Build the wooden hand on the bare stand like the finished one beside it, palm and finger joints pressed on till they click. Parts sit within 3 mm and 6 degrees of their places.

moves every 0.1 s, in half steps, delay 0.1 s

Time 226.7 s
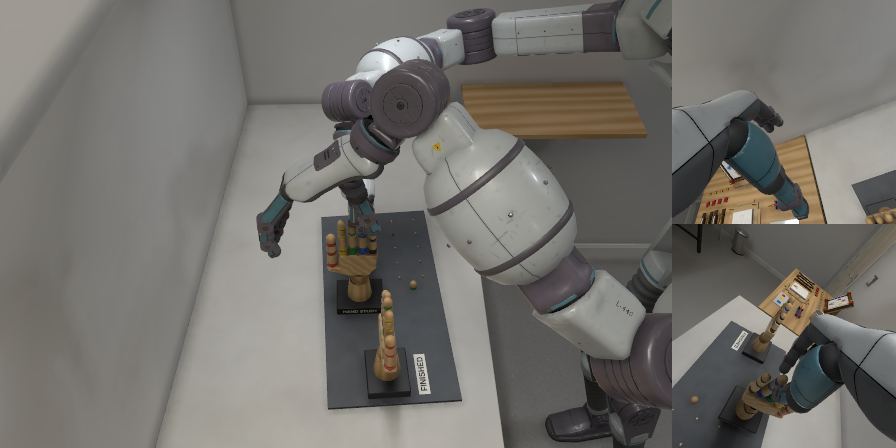C544 R502740494500600500499500400011t522536653i524579655m509555583e572696604 L486664412499600500599501513119t522514652i530370654m506370654e589678363

R523462507m500500503
R546486514m500500503
R567524522500502500500m500500503
R577554527e550514557
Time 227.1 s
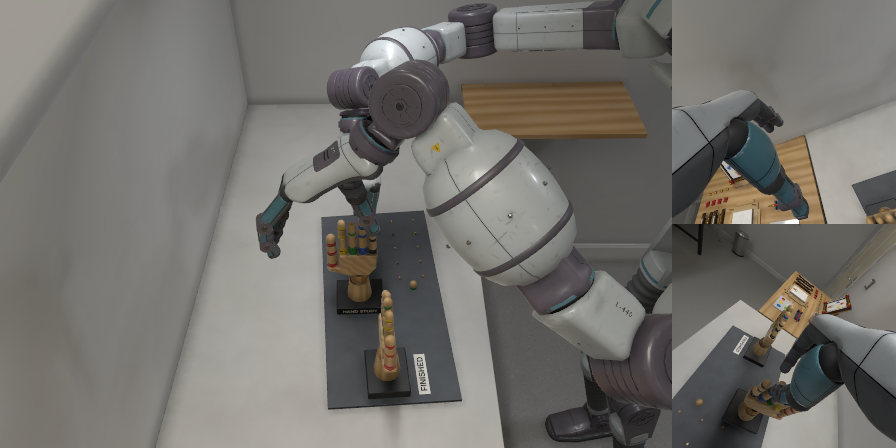C544 R507734496500600500499500400012t522536654i524580655m509556588e574694607 L486665412499600500599501513119t522514652i530370654m506370654e589678363

R576580527m500500502e553522553
R567590522m500499502e550526542
R556600517e543532530
R544604513500502500500m500499501
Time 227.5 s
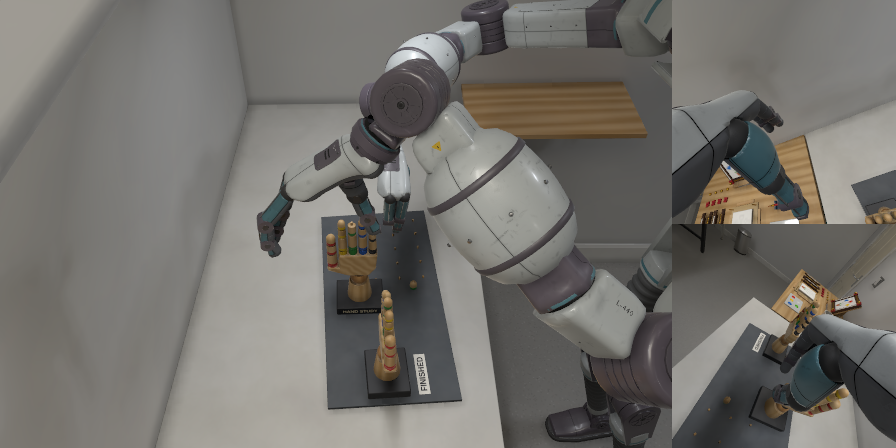C544 R522749501500600500497500400012t522536654i524580655m509555591e584698618 L486665412499600500599501513119t522514652i530370654m506370654e589678363

R536610513m500499501
R531610509
R521610506
R513610504e515536492
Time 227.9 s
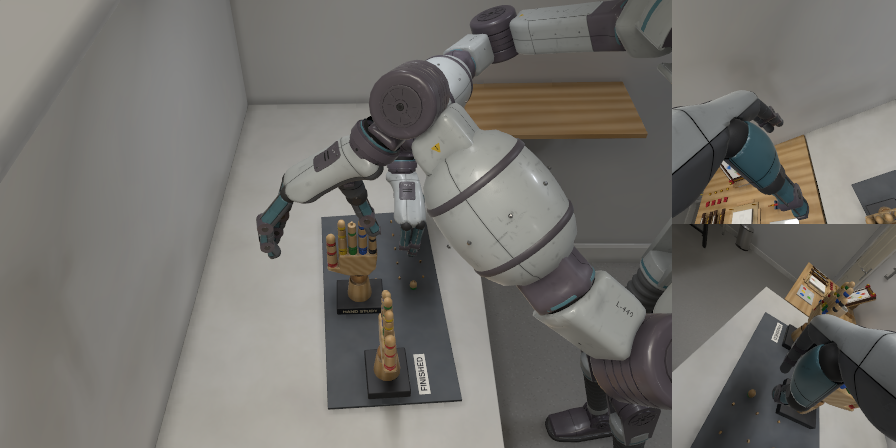C544 R530771504500600500496500400011t522536654i523580655m509554593e591706621 L486665412499600500599501513119t522514652i530370654m506370654e589678362

R508594502
R502570501
R500540500
R499514502
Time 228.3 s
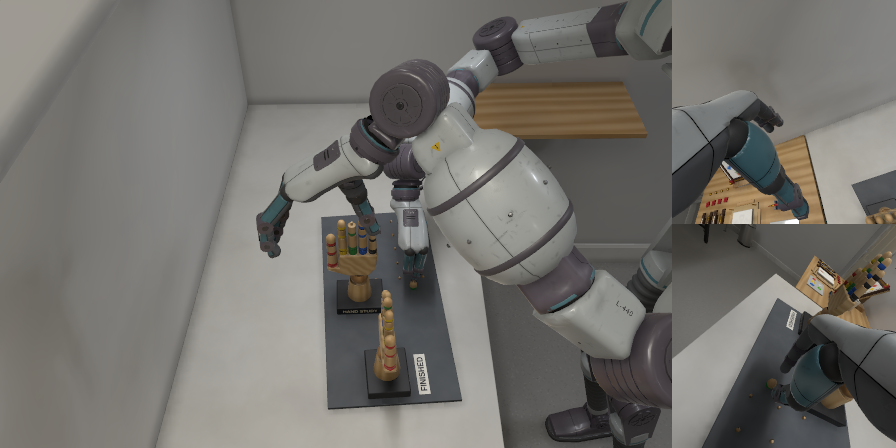C544 R532790504500600500497500400011t522536654i523580655m509554593e594713619 L486665412499600500599501513119t522514652i530370654m506370654e589678363

hold
hold
R500508492500502500500t500499500i500502500
R500516485i500501500
